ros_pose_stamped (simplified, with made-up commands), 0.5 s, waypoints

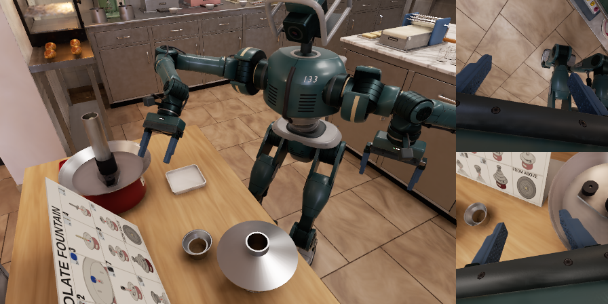R 581 -211 184, 75 16 -65, 21 -98 0, 76. L 279 359 151, 0 0 -100, 0 -100 0, 110. Base. Camera 1003 349 668, -66 -47 -58, -56 83 -2
right_pose: {position: {x: 0.5806, y: -0.2106, z: 0.1839}, orientation: {x: -0.902, y: -0.096, z: -0.418, w: 0.046}}
right_gripper: {position: 0.0759}
left_pose: {position: {x: 0.2790, y: 0.3587, z: 0.1508}, orientation: {x: 1.000, y: 0.000, z: 0.002, w: 0.001}}
left_gripper: {position: 0.1100}
base: {forward: 0.0000, left: 0.0000, turn_left: 0.000}

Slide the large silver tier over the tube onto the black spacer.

right_pose: {position: {x: 0.6007, y: -0.0173, z: 0.1644}, orientation: {x: -0.887, y: -0.195, z: -0.409, w: 0.092}}
left_pose: {position: {x: 0.2791, y: 0.3588, z: 0.1507}, orientation: {x: 1.000, y: 0.000, z: 0.002, w: 0.001}}
